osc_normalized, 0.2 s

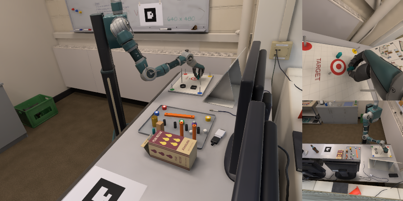R 602 -63 783, 5 4 -100, 92 38 6, 7, tips 15 36 124, 24 57 125, 6 57 124, -10 43 56, -22 42 51. Base. Camera 174 -1490 1420, 2 87 -49, 99 -8 -10

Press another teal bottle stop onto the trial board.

[0.004, 0.001, -0.042, 0.018, 0.056, -0.001, 1.00, 0.000, 0.019, -0.006, -0.005, -0.016, -0.002, 0.000, -0.013, -0.006, 0.000, 0.000, 0.000, 0.000, 0.000, 0.000, 0.000, 0.000, 0.000]
